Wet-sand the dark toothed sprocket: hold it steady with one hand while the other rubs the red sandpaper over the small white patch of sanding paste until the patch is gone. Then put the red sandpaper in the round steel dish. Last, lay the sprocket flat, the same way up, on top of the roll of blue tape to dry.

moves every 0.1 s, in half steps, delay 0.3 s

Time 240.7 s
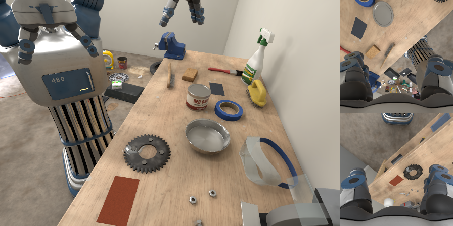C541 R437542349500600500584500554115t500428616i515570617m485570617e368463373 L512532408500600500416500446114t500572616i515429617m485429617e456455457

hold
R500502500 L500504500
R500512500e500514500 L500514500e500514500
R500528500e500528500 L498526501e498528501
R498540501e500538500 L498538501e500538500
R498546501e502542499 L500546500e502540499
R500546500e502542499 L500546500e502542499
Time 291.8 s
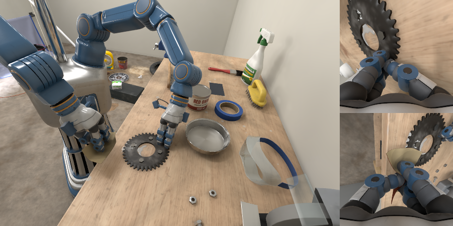C541 R454596326542590492590457489000t500502604i518510620m481510620e372510362 L505609344477585453539552576000t500489606i512477624m484477624e483534432

Li497508497m498505498
R502502499 L501522502m498504499
L501510502
L500494500507502496500
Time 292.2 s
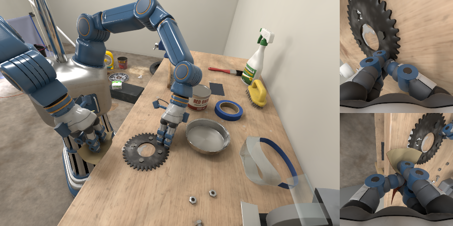C541 R453596325542591494590458487000t500502604i518510620m481510620e370510361 L505609344476585453539552576000t500489606i512477624m484476624e483534432

L500480500514508491500i497509497
L496468498520516486500i498508497m499504499
L488458492529530478500i500502500m501499501
L481460484536542472500i501499500m502498501
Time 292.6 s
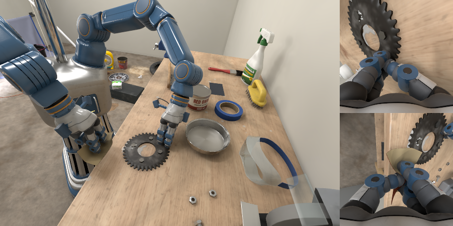C541 R453596325542591494590458487000t500502604i518510620m481510620e370510361 L505609344476586455540551576000t500489605i511479623m483477623e483533431

L475472479535546468500m502497501
L472482479531546469500i500498501
L477488482523536475500
L485494489516524484500
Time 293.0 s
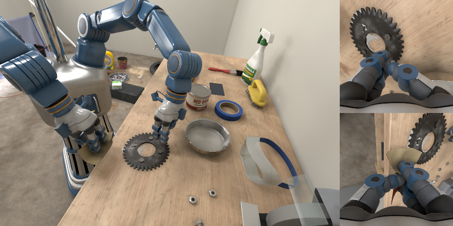C541 R453596325542591494590458487000t500502604i518510620m481510620e370510361 L502600341485597482567523571000t500489606i512479623m483478624e475532420

L493498495506512492500i499500500
hold
Li500502500
Li500501500
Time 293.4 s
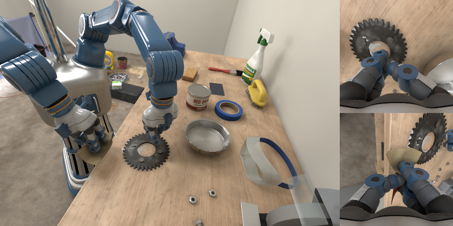C541 R453596325542591494590458487000t500502604i518510620m481510620e370510361 L498598338499600499584501554000t500489606i513475625m484477624e465534408

Lt500501500m500499500
Lt500512509i500492501m500491501
Lt500536518i501481501m500475501
Lt500561516i502465497m500465498
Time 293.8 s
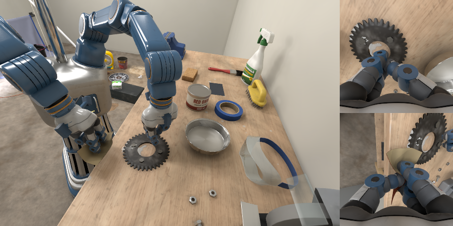C541 R453596325542591494590458487000t500502604i518510620m481510620e370510361 L498598338499600499584501554000t500489606i513476625m484477624e465534408

Lt500573503i502459492m501459492
Lm501470492
Li501478493m500479493
Li501487495m500486494
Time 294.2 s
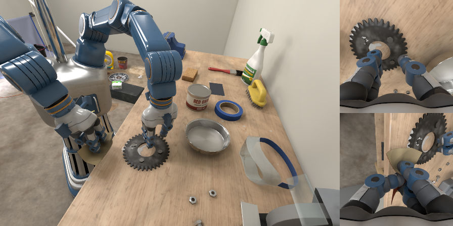C541 R453596325542591494590458487000t500502604i518510620m481510620e370510361 L498598338499600499584501554047t500525623i514457626m484454625e465534408

Lt500507497i501490495
L498500501t500501499i500498497m500500498
L498504501t500492500i500505498m500507499
L500508500t500489500i500510498m500511499
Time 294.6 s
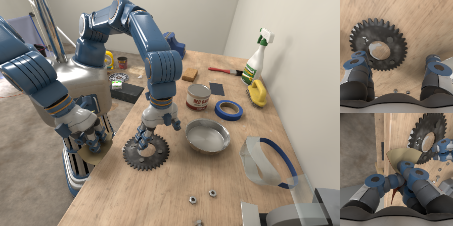C541 R453596325542591494590458487000t500502604i518510620m481510620e370510361 L498598338499600499584501554114t500570617i515434620m485432619e465534408

L500512500t500489499
L500512503t500491499i500508498m500508498
L500510503t500490499i500510499m500509499
L500510500t500489500i500511500m500510500
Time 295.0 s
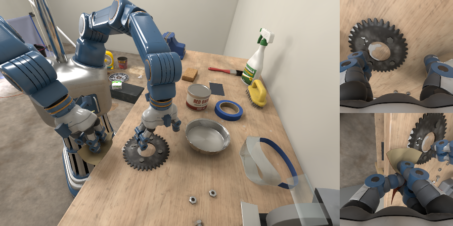C541 R453596325542591494590458487000t500502604i518510620m481510620e370510361 L498599338499600499584501554101t500563617i515440619m485440619e465534408

L500510500t500488500i500512500m500511500
L500510500t500498500i500502500m500502500
Lt500491500i500508500m500508500
Lt500497500i500504500m500503500
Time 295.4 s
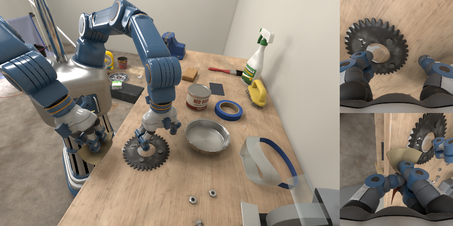C541 R453596325542591494590458487000t500502604i518510620m481510620e370510361 L498602338499600499584501554080t500552616i515450617m485449618e465535407

Lt500495500m500505500
Lt500496500i500503500
Lt500489498i500509499m500509499
Lt500501500i500498500m500498500
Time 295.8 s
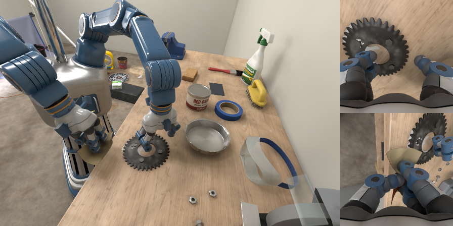C541 R453596325542591494590458487000t500502604i518510620m481510620e370510361 L498603338499600499584501554067t500545616i515456617m485455618e465536407

Li500494500m500495500
hold
hold
hold
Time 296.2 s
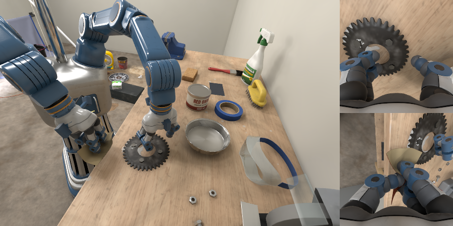C541 R453596325542591494590458487000t500502604i518510620m481510620e370510361 L498603338499600499584501554058t500540616i515459617m485459618e465536407

hold
hold
hold
hold
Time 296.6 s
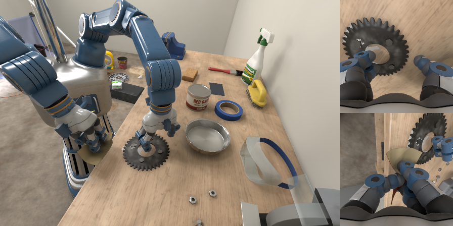C541 R453596325542591494590458487000t500502604i518510620m481510620e370510361 L498603338499600499584501554069t500545616i515453617m485453618e465536407

hold
L501510507502500499500
L505520512
L505520509
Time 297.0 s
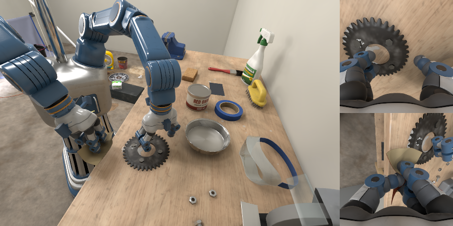C541 R453596325542591494590458487000t500502604i518510620m481510620e370510361 L498603338499600499584501554070t500545616i515452617m485453618e465536407

L501516504
L498514501
L498514501
Lm500499500
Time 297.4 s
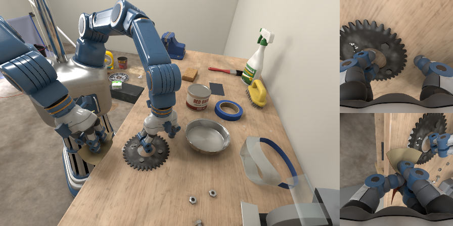C541 R453596325542591494590458487000t500502604i518510620m481510620e370510361 L499607340500600500584500554070t500545616i515452617m485453618e466536408

Li500499500m500498499
Lt500500499m500497499
Li500498500
Lt500492500i500508501m500508501
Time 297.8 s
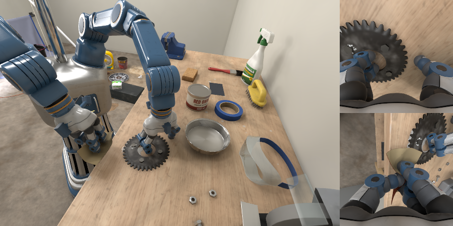C541 R453596325542591494590458487000t500502604i518510620m481510620e370510361 L499608340500600499584500554070t500545616i515452617m485453617e466536408

Lt500485501i500511501m500509503
Lt500486501m500507503
Lt500490501m500508503
Lt500494500i500506500
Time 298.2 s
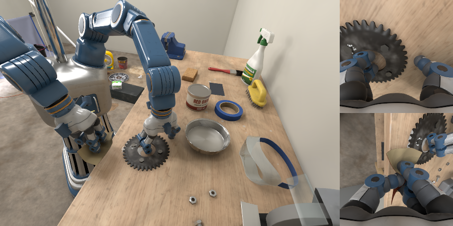C541 R453596325542591494590458487000t500502604i518510620m481510620e370510361 L499608340500600500584500554070t500545615i515452617m485451617e466536408

Lt500496500i500503500m499508502
L503514503t500494499m499508502
Lt500492499m498508502
Lt500491499m498508502
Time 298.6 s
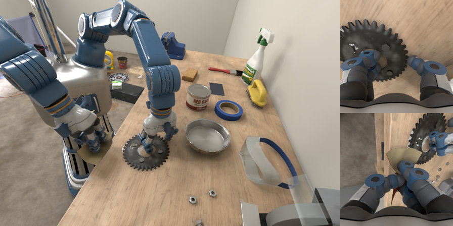C541 R453596325542591494590458487000t500502604i518510620m481510620e370510361 L498607339499600499584501554050t500533617i515462618m485457620e467536408

Lt500491498m497508501
Lm496508501
Lt500495499m496508501
Lm495508501
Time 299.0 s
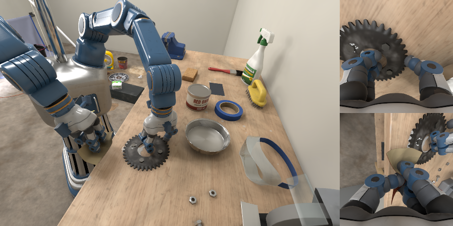C541 R453596325542591494590458487000t500502604i518510620m481510620e370510361 L499607339499600498584502554042t500526616i515464618m485458622e467536409

Lt500495499i500503500m495508501
L501516502t500493498i500505500m494508501
L501512502t500491497i500507500
L500508503t500491497i501507500
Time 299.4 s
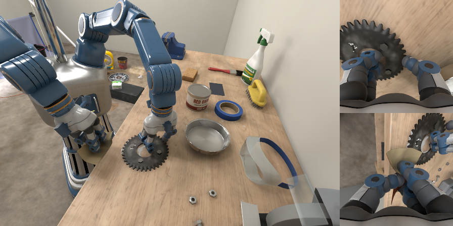C541 R453596325542591494590458487000t500502604i518510620m481510620e370510361 L499607339499600497584502554038t500522615i515463618m485460624e467536409

L500506503i502508499m493508500
L500500500i502509499
L500496500
L500490500
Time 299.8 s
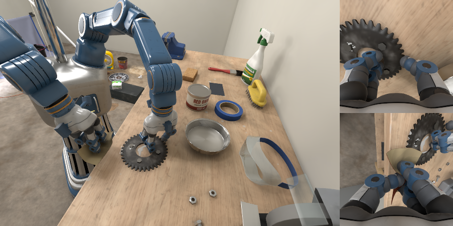C541 R453596325542591494590458487000t500502604i518510620m481510620e370510361 L499606340499600498584502554033t500519615i514465619m485460625e467536409

L501486502m501508500
Li501507499m505508500
Lm506506500
hold
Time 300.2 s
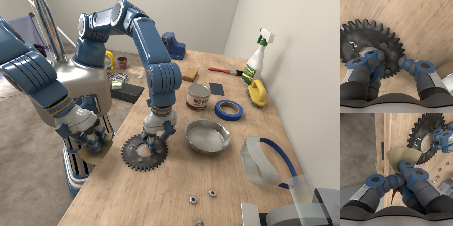C541 R453596325542591494590458487000t500502604i518510620m481510620e370510361 L499605339500600500584501554024t500514614i515470619m481464625e466535408

L497498500
L498496501
L501482502
L503472503498498501500
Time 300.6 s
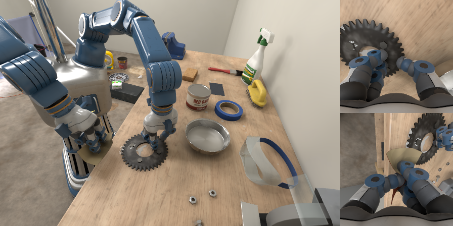C541 R453596325542591494590458487000t500502604i518510620m481510620e370510361 L499605340500600500584500554017t500512613i515475618m486470625e466535408

L502476506489486509500
L505490509480474520500
L509500514471466527500
L510504512466460531500
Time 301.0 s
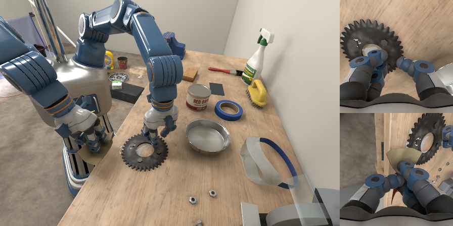C541 R453596325542591494590458487000t500502604i518510620m481510620e370510361 L499601340499600498583502556016t500512613i515475618m486471625e466533409

L509502514468460530500
L507502512471464527500
L505502509478474521500
L504502507486484514500
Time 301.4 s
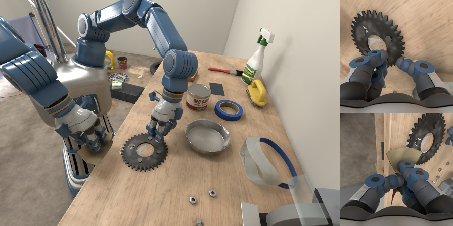C541 R453596325542591494590458487000t500502604i518510620m481510620e370510361 L501601342484596477565528571016t500512613i515475618m486471625e474529421

L503500503492492506500
hold
hold
L498500501
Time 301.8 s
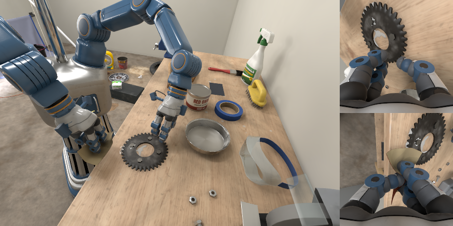C541 R453596325542591494590458487000t500502604i518510620m481510620e370510361 L502601344476587458544549576016t500512613i515475618m486471625e480528431

hold
Lt500496500i499500501m500501500
Lt500489499i498498504m499503500
Lt500483496i498500505m498504499
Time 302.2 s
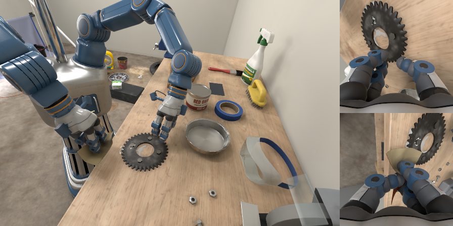C541 R453596325542591494590458487000t500502604i518510620m481510620e370510361 L502601344476587456542550576016t500512613i515475618m486471625e481528432

Lt500480493i498501504m498504499
Li498503503
Lm499501500
hold
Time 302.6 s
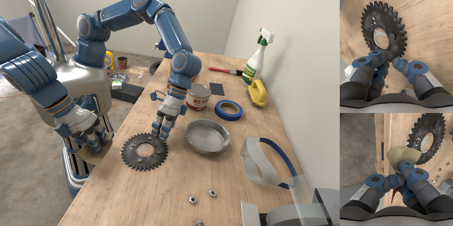C541 R453596325542591494590458487000t500502604i518510620m481510620e370510361 L502601344476587457543550576005t500501612i514473622m485474625e481528432

hold
R519500504495490497500 L500514500
R542504506488480495500 L500528500i500499500
R560506509481470496500 L500528500i500500499
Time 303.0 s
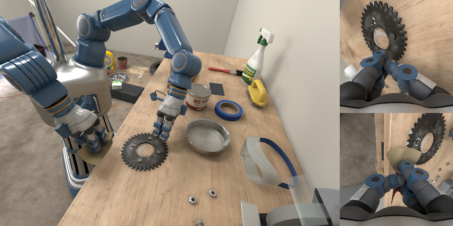C541 R453596325542591494590458487000t500502604i518510620m481510620e370510361 L502601344476587457543550576000t500490606i512474625m484475625e481528432

R573506512476462494500 L498522501i500499500
R575506515476460494500 L498516501i500501500
R573506512476460494500 L500514503i500501500
R570506512478462492500i500495498 L503514503
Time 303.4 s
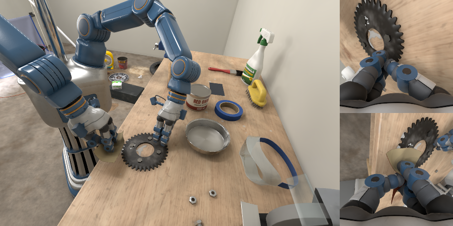C541 R463597326546588492589455508000t500502604i518510620m481510620e374513360 L502606344476587457543550576000t500490606i512475624m484476625e481530431

R562510511479466494500 L501516504m500502499
R545516509486478496500 L502520506
R529522507 L502524506m500502499
R519526504 L502524506
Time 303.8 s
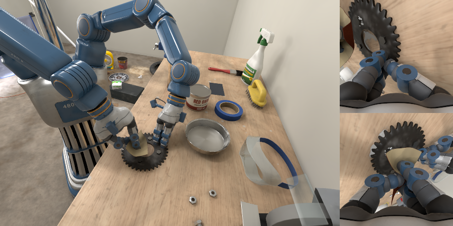C541 R477599329552585492581454538000t500502604i518510620m482510620e383522360 L502609344476587456543550575000t500489606i512474625m484475625e482532431

R515526506 Li499505499m500504499
R510520502 Lm500504499
R504518499 Li499507499m499505499
R500516497
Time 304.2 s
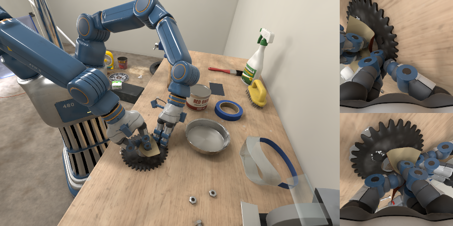C541 R485603331554584492576456548000t500502604i519510620m482510620e388529360 L503610345476586455542551575000t500489606i513471625m485471625e483533432

R500516497 Li499510498m499507499
R495512497500500500500 Li499511497m499508499
R490510495 Li499512497
R488508492 Li499512497m499509498
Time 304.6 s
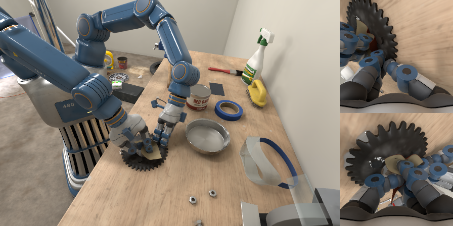C541 R486607331554583492576455548000t500502604i519510620m482510620e390531360 L503610345475586454542552574000t500489606i513471625m485470625e483533432

R487508488 Li499511497m499510498
R488508486 Li499512497m500511497
R490508485 Lm500512497
R491508484 Lm500512497
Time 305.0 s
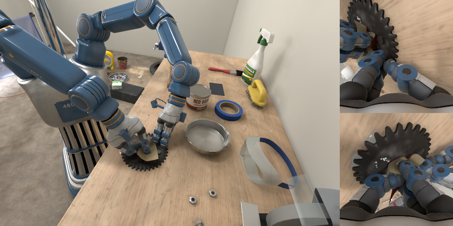C541 R484608330555583492575455548000t500502604i518511621m482510620e388531359 L503610345475585454542552574000t500489606i512472625m484472625e483533432

R494506484 Li499512497m500512497
R497496490 Lm500513497
R502484493498504501500 Li499513496
R517482486495524504500 Li499513496m500513496
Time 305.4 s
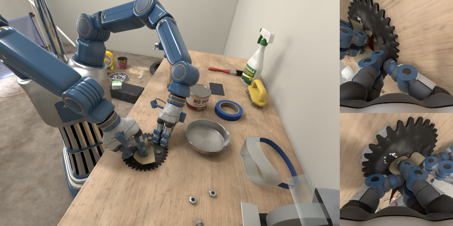C541 R482608328555583492575455548000t500502604i519511621m482510620e387531358 L502610345475585454542552574000t500489606i512472625m484473625e483533432

R531490481495542507500 Li499514496m500511497
R527502488497530505500
R512512495498512501500 Lm500512496
R502518496 Li499514496
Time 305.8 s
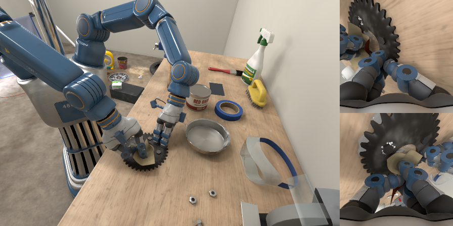C541 R484605325552584484582457539000t500502604i519510620m482510620e389529360 L502609344476585454542552574000t500489606i512474624m484475625e483533432

R502516499 Li499514496
R496514498 Li500514496m500513496
R489510499 Li500515496
R484508500 Li500515495
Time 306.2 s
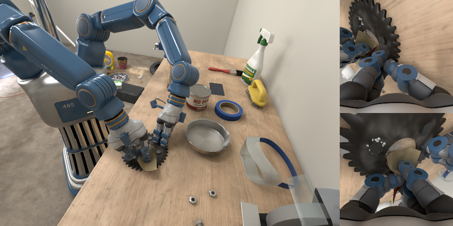C541 R486607324549584478585458531000t500502604i519510620m482510620e395531365 L502609344475585454542552574000t500489606i512475624m484476624e483533432

R484508503 Li500515495
R487508506 Lm500513496
R489508509
R491508511 Li500515495
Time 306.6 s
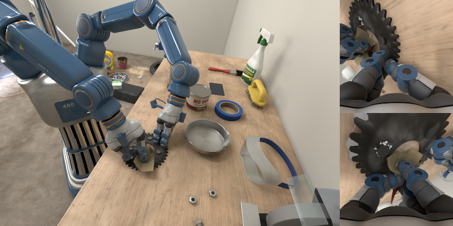C541 R483607324550584478585458531000t500502604i519511621m482510620e393529365 L502609344475585454542552574000t500489606i512475624m484476624e483533432

R492508515
R496508517
R500508516
R503508516 Lm500513496
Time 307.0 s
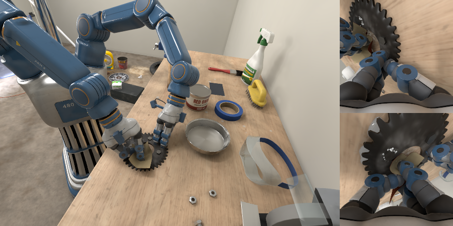C541 R481607326550584478585458531000t500502604i518511621m481510620e392526365 L502609344475585454542552574000t500489606i512476624m484476624e483533432

R506506516
R506496513 Li500516495
R507486505500494503500
R519484489502474499500
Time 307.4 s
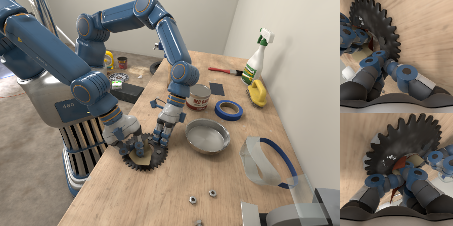C541 R481607329550584478585458531000t500502604i518510620m481510620e392524367 L502609344475585454542552574000t500489606i512476624m484476624e483533432

R529490475506458495500
R520498478505470496500 Li500515495
R508500491502488499500
Li500514495
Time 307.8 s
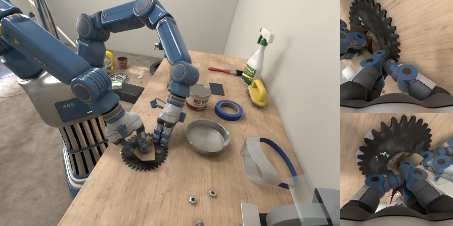C541 R484605328552584485580457541000t500502604i519510620m482510620e391525364 L502609344475585454542552574000t500489606i512476624m484476624e483533432

Lm500512496
Lm500512496
Li500515494
R503506500
